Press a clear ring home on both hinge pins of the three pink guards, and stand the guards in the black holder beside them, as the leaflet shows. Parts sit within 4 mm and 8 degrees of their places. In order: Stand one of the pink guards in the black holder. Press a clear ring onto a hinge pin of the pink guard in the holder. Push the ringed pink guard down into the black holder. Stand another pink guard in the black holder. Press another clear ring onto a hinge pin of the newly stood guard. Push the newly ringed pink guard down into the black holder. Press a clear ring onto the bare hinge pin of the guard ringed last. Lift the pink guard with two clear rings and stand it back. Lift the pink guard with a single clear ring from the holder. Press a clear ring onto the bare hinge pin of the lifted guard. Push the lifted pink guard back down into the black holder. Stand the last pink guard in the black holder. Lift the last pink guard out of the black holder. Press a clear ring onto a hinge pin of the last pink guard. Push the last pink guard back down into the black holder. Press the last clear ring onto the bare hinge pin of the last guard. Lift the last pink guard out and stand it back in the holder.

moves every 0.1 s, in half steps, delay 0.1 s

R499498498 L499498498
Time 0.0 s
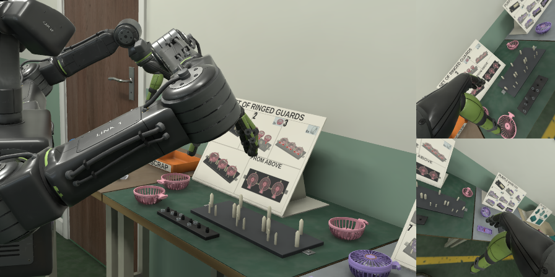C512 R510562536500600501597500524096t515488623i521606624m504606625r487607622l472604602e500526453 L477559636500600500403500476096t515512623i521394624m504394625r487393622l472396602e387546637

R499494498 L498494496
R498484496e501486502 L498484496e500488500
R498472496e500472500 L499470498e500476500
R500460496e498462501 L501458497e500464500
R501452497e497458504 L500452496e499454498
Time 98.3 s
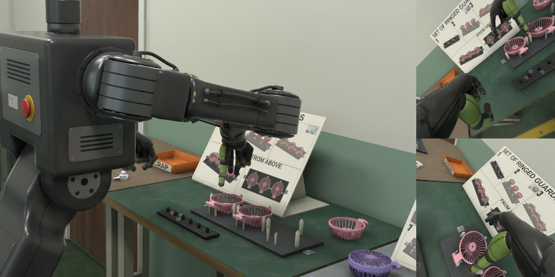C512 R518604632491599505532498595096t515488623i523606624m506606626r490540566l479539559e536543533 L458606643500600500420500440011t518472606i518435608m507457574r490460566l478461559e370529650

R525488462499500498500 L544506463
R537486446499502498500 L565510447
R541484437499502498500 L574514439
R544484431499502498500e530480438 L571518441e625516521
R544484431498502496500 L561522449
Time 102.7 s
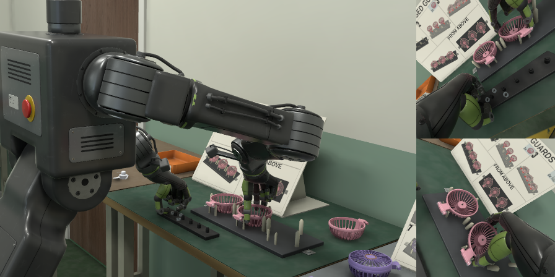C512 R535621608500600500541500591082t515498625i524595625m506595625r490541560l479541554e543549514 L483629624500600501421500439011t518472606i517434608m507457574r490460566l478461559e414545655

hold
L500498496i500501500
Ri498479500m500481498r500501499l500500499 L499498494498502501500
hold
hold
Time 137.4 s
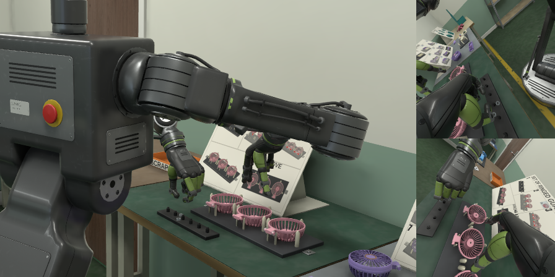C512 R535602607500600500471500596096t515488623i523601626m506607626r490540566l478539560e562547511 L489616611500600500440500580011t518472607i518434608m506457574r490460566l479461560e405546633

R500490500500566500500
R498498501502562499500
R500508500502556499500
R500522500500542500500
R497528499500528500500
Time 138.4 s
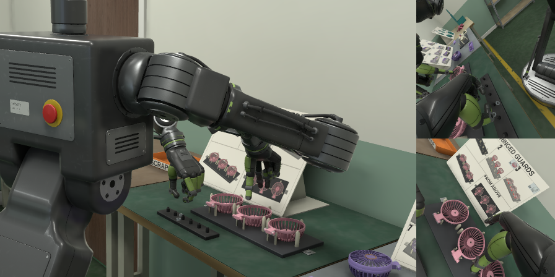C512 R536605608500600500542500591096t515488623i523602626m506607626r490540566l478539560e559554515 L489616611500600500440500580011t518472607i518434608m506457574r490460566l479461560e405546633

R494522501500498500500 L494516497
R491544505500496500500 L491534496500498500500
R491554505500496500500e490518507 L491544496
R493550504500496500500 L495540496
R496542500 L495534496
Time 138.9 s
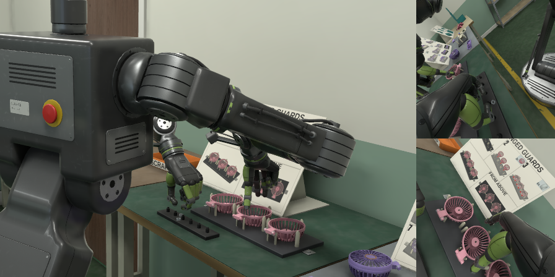C512 R535613608500600500540500592096t515488623i523602626m506607626r490540566l478539560e558557516 L488622611500600500439500579011t518472607i518434608m506457574r490460566l479461560e405550632

R497534499 L496526497
R497516499 L498512496
L499502498
L499498498500498500500
R499498498
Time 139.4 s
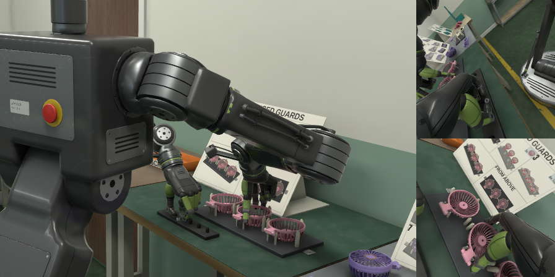C512 R534621609500600500539500592096t515488623i523602626m506607626r490540566l478539560e556560516 L488628611500600500439500579011t518472607i518434608m506457574r490460566l479461560e405553631

hold
Rt500508502i500497500m500495500 L497498499
Ri500497500 L497502499
Ri500498499 L497504499502502499500
Rt501500501i500505499m500496500 L498506501
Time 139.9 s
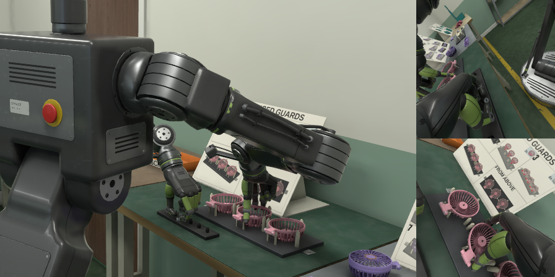C512 R534621609500600500539500592094t514491624i523598627m506602626r490540566l478539560e556560516 L488628611500600500438500579011t518472607i518434608m506457574r490460566l479461560e405553631

Rm500496500 L498504501
L499504498
Rt500499500i500501500m500496500 L499504498
Rm500496500 L497498499
Rm500496500 Lt499499499
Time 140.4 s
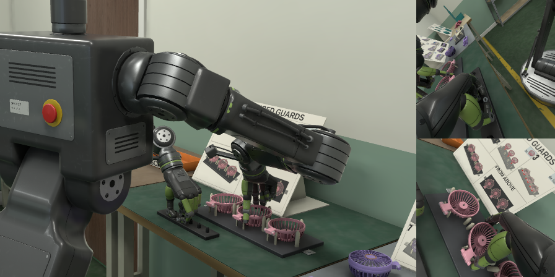C512 R534621609500600500539500592094t515492624i523604625m506598626r490540566l478539560e556560516 L488630611500600500439500579011t518472607i518435607m506457574r490460566l479461560e406554631

Rm500496500
Rm500496500 L499498498
Rt500505501i500498500m500499499r500500499l501500499
Rt500506502i500498501r500500497l501501498
Rt500511502i500496501m500497500l501500497 Lt500500501
Rt500524503i500490503m500488500r500500497 L499496498
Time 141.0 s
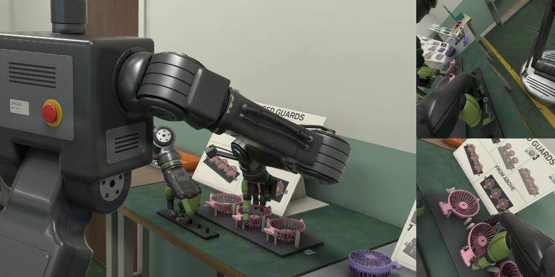C512 R534621609500600500539500592091t515493625i523602625m506596625r490540564l479539559e556560516 L488629611500600500439500579010t517471606i518435608m506457574r490460566l479461560e405554631

Rt501537502i499483503m500481499r500500497l500500497
Rt501536501m500479498 L497496499
Ri499485503m500478498r500500497l501501498 L497496499
Rt502534501r500500497l501501498
Rl500501498
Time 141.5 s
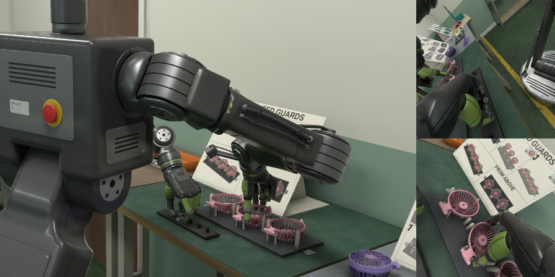C512 R534621609500600500539500592084t515498626i524598627m506595625r490540560l479540555e556560516 L488629611500600500439500579010t517471607i518435608m506457574r490460566l479461560e405554631

Rr500501497l500500498 Lt500496500i500505500
Lt500495500
Rm500480498l500501498 Li501506500
Li501506500
Rr499501499 Li501506500
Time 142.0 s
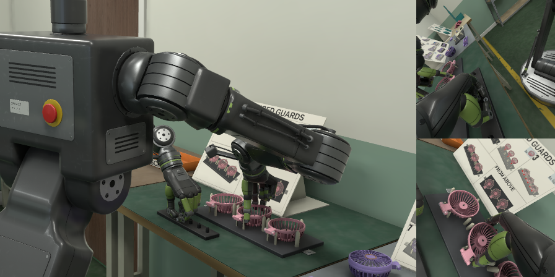C512 R534621609500600500539500592084t515497625i524597627m505595625r491541557l479540552e556560516 L488629611500600500439500579004t517467607i518439608m506457574r490460566l479461560e405554631

Lt500499500i500506500
Lt500498499i500506499
Rr500502499 Li500503499
Lt501499498i501503498
Lt501496497i501505496m500500497r500500497l500500497
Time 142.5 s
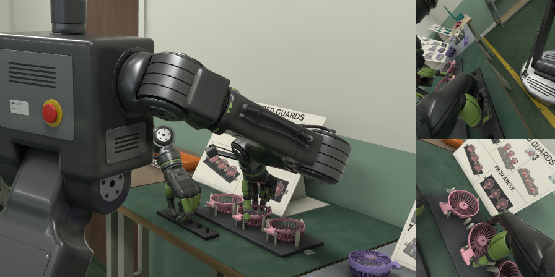C512 R534621609500600500539500592084t515497625i524597627m505595625r490543556l478541551e556560516 L488629611500600500439500579000t517466607i519445609m506457574r490460566l479461560e405554631

Lt501495497l501500497
Lt500494497i501507496m500500497r500500497
Lm500500497r500500497l501499497
Lm500500497r500500497
Lm500500497
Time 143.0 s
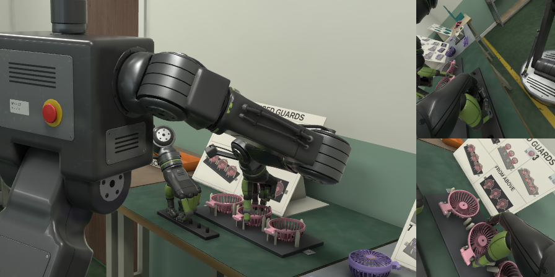C512 R534621609500600500539500592084t515497625i524597627m505595625r490543556l478541551e556560516 L488629611500600500439500579000t517466607i519445609m506457570r490460562l479460556e405554631

R499496498 Lm500500497r500500497l500500498
R499476498 L499490498
R497450499 L499480498m500500497r500499497l500500498
R496426505502500499500 L500468500
R493416508504498498500 L498460501498498501500
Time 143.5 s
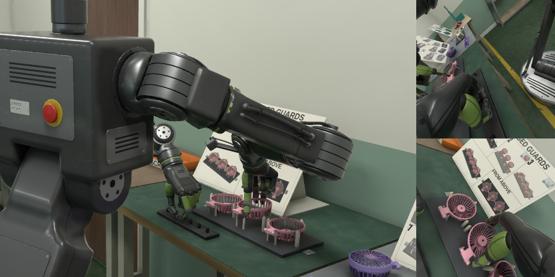C512 R534614609500600500539500592084t516497626i524597627m505595625r490543556l478541551e557558516 L488626611500600500439500579000t517466607i519445609m506457566r490459558l479460553e405553631

R486418524510494497500 L500450504494490506500m500499498r499499499l500499499
R474426541516490496500e501478527 L504448507487480509500
R467434557520486496500 L508454514476468515500
R462438564525484496500 L511464521468456522500m500499499r500499499l500499499e510490501
R464444563525484496500 L513470525465448523500e512494501
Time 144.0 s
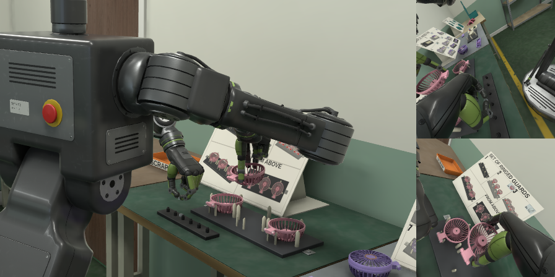C512 R529594620503599513531486594084t516497626i524597627m505595625r490543556l478541551e558552521 L489614613492599486425503566001t517466607i519445609m506456563r490458557l478459552e404548633

R467450557525486496500 L512474526463446524500e509498500
R473458546520488496500t500534501i497486502m502480498l500501500 L512474526461446525500
R478468535516492496500 L511474524461446525500
R487480518 L510474522463446524500
L508476523463446524500
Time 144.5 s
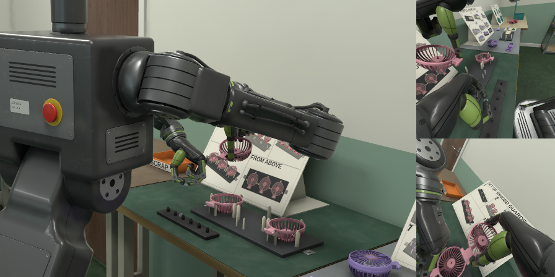C512 R521583633504595531520468593084t516497626i523597627m506595625r490543556l478542551e555551528 L492607618487584447402498521001t517466607i519445609m506455563r490458556l478458551e405547633

L508476523463446524500e493492504
L508476523463446524500
L508474523463446524500
L504476520461446525500
L506476519461446525500
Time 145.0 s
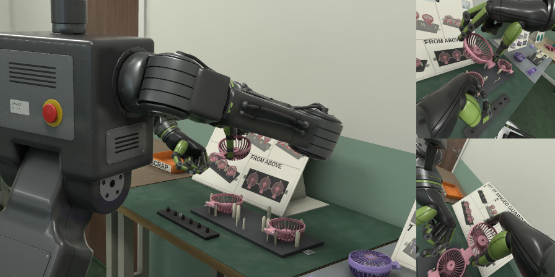C512 R521583634504595532520468593084t516497626i523597627m506595625r490543556l478542551e555552529 L496600624505558419407474476001t517466607i519445609m506455563r490458556l478458551e401545634

L506474519461446525500e482480505
L505474518463446524500e481478506
Rt499533501i499488502 L504474516463446524500e477484503
L506474515461446525500
L506472515461446525500
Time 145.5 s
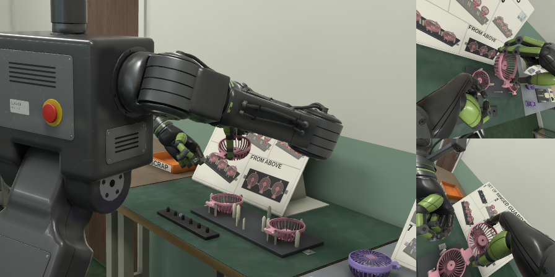C512 R521583634504595532520468593084t515497625i523597627m506595625r490543556l478542551e555552529 L498592629538532413436441450001t517466607i519445609m506455563r490458556l478458551e395541635

L505474513461446525500
L507476510463448524500
L517482498468454522500
L526488486474462519500
L534496475480474513500
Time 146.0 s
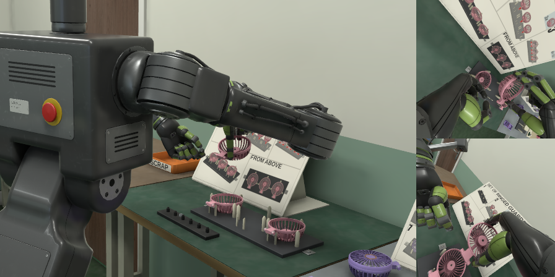C512 R521583634504595532520468593084t515497625i523597627m507595625r490543556l478542551e555551529 L503586632569518430476415454001t517466607i519445609m506455563r490458556l478458551e393530636

L534502470489482508500
L523502479
L506498490498498501500
L498498496
Rt501533501i499487502m499479499
